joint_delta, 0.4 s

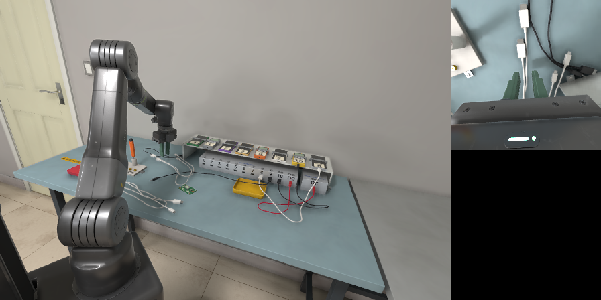R joints -56 40 75 5 62 -55, 412 431 54, -3 9 -100, 95 31 0, 22. Torso joints 339. Base. Camera 44 -508 505, 57 72 -40, 80 -60 5

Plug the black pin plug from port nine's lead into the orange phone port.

R492511503480499522500 B500500500
